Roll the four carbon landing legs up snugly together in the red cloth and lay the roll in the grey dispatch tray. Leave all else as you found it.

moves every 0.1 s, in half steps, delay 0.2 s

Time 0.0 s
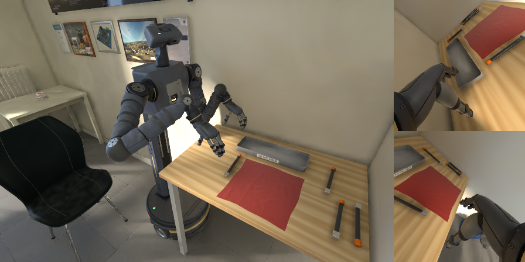C531 R508625423500600500582500443096t515488623i521606624m504606625r487607622l472604602e422604397 L547648511500600500418500557096t515512623i521394624m504394625r487393622l472396602e502663564

hold
R500494500 L500494500
R500482500e500482500 L500482500e500482500
R500464500e500464500 L500464500e498464501
R500452500e500454500 L500452500e502454499
R498446501e504452498 L498446501e507454492
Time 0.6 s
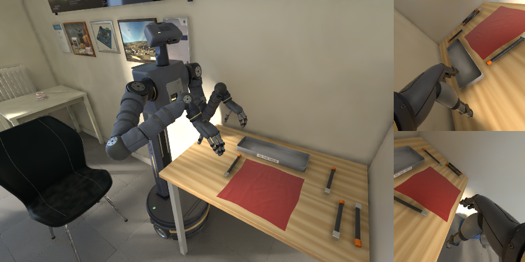C531 R508621423500600500582500443096t515488623i521606624m504606625r487607622l472604602e422601397 L547644511500600500418500557096t515512623i521394624m504394625r487393622l472396602e502659564

R500452500e502456499 L500452500e505456496
R500456500e502458499 L500456500e502458499
R500464500e500460500 L500464500e497460503
R501474502e496466502 L500474500e488464512
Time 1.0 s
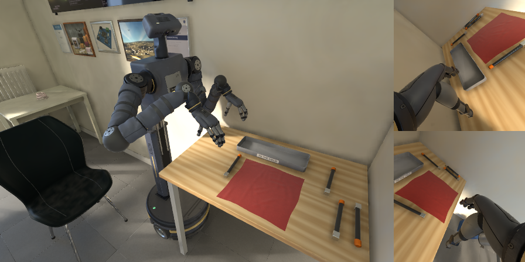C531 R508611423500600500582500443096t515488623i521606624m504606625r487607622l472604602e423591397 L547633511500600500418500557096t515512623i521394624m504394625r487393622l472396602e503649563

hold
hold
hold
hold
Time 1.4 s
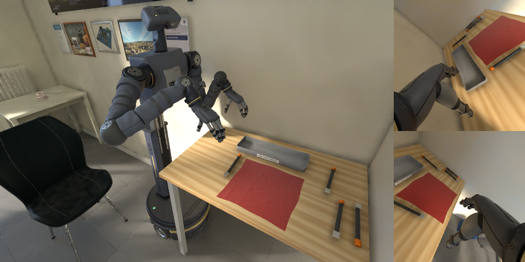C531 R508608423500600500582500443096t515488623i521606624m504606625r487607622l472604602e422587397 L547630511500600500418500557096t515512623i521394624m504394625r487393622l472396602e501645564

hold
hold
R500502504504500498500
R505506511510502498500
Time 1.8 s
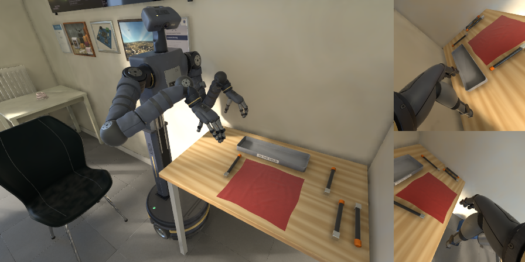C531 R508607423500600500582500443096t515488623i521606624m504606625r487607622l472604602e422587397 L547630511500600500418500557096t515512623i521394624m504394625r487393622l472396602e502645564

R511514519517504499500
R517520527525506497500e505508502
R523522536535508495500e504514505
R525524546544512495500e504516505
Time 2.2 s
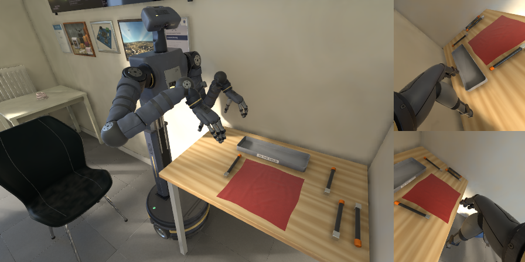C531 R510610427502599512581506441096t515488623i521606624m504606625r487607622l472604602e423588397 L547630511500600500418500557096t515512623i521394624m504394625r487393622l472396602e502645564

R527526556553516496500e508522507
R532524560560520497500e507528510
R536520565570526499500e508532512
R538514569578532502500e507534515
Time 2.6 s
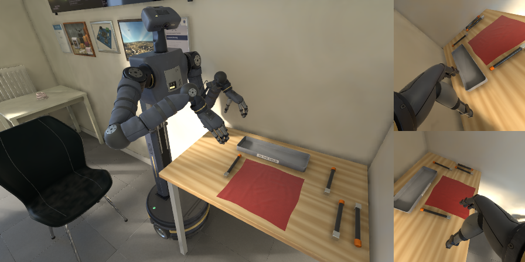C531 R516615440508587548574527439096t515488623i521606624m504606625r487607622l472604602e425593399 L547630511500600500418500557096t515512623i521394624m504394625r487393622l472396602e502645564

R541510567584536506500e506538517
R545502561593542511500e505540520
R550496552600548516500e505542522
R556494536607554524500e503546525
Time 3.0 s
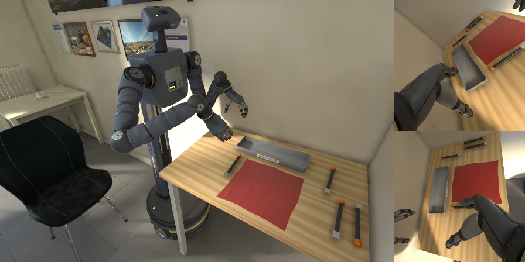C531 R526616456523544587556567451096t515488623i521606624m504606625r487607622l472604602e426601403 L547630511500600500418500557096t515512623i521394624m504394625r487393622l472396602e502645564

R561496518613558532500e500548529
R562502496620560538500e500550533
R565512473625564542500e494550536
R564526451631566546500e492554541
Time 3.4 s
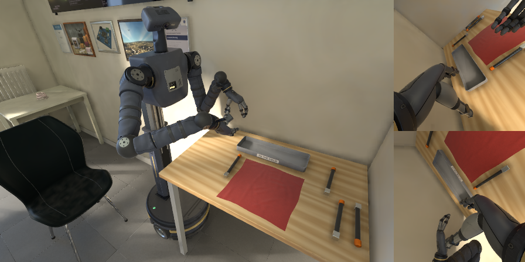C531 R540612460559479578526596506096t515488623i521606624m504606625r487607622l472604602e427611409 L547630511500600500418500557096t515512623i521394624m504394625r487393622l472396602e502645564

R555520442634564538500e491556548
R539482445624558516500e488556551
R518434448607554493500e485554555
R499418445595550486500e486550557
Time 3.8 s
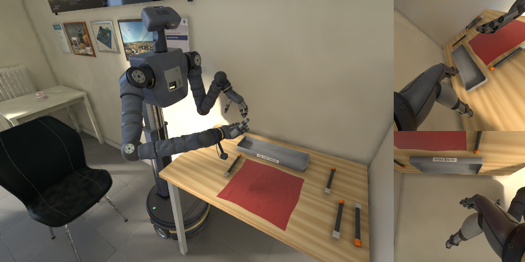C531 R553613446589455506524559577096t515488623i521606624m504606625r487607622l472604602e425623419 L547630510500600500418500557096t515512623i521394624m504394625r487393622l472396602e502645564

R487436447594546490500e490544555
R481464458598538499500e493538552
R480494474602528507500e495532548
R479518488600522512500e499530547
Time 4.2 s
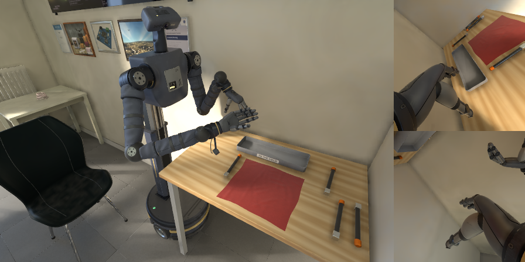C531 R552601433579470447554495584096t515488623i521606624m504606625r487607622l472604602e423632429 L547630511500600500418500557096t515512623i521394624m504394625r487393622l472396602e502645564

R477534488595524516500e503526545
R475548474588528519500e505522540
R474554452577534520500e510516533
R472560443569538521500e513514529
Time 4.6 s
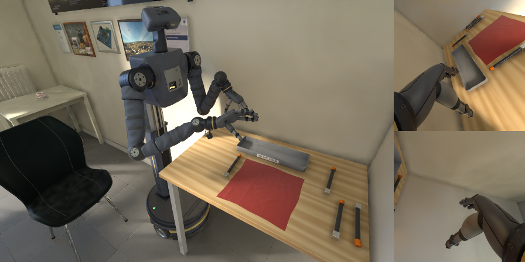C531 R546611428567526431571451551096t515488623i521606624m504606625r487607622l472604602e423637438 L547630511500600500418500557096t515512623i521394624m504394625r487393622l472396602e502645564

R465562448565538521500e514512526 L500500500
R459564459563536522500e513512525
R455562474560534521500e513510525
R457558487555532519500e513508525
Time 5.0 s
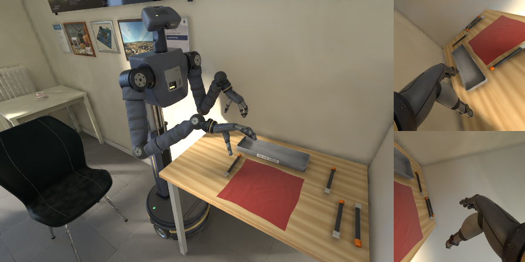C531 R538626417542568440587450503096t515488623i521606624m504606625r487607622l472604602e426640444 L547630511500600500418500557096t515512623i521394624m504394625r487393622l472396602e502645564

R456552496550530519500e513508523
R457546502548528518500e513506518
R460540509543524518500e512506517
R462536513538520516500e509506516
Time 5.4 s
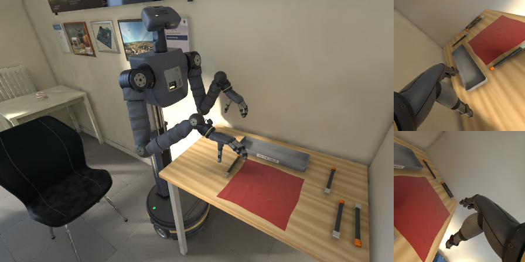C531 R528639417520592465589469467096t515488623i521606624m504606625r487607622l472604602e428642449 L547630511500600500418500557096t515512623i521394624m504394625r487393622l472396602e502645564

R465530516533518514500e508504514
R470524516528516514500e508502512
R475518513525514511500e507502510
R479514512519510509500
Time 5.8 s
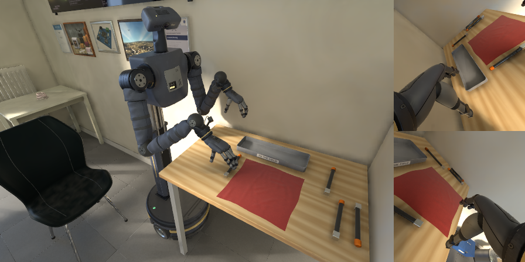C531 R520646421506599488585489449096t515488623i521606624m504606625r487607622l472604602e429642452 L547630511500600500418500557096t515512623i521394624m504394625r487393622l472396602e502645564

R484512509514508507500
R490506507509504505500
R495502504505502502500
hold
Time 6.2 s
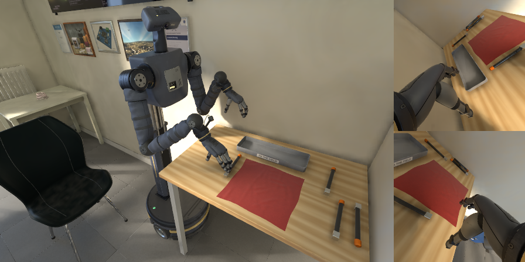C531 R516648423500600499582499443096t515488623i521606624m504606625r487607622l472604602e430643454 L547630511500600500418500557096t515512623i521394624m504394625r487393622l472396602e502645564

R500500500
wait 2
B500500499
B500500496
B500500490
B500500484
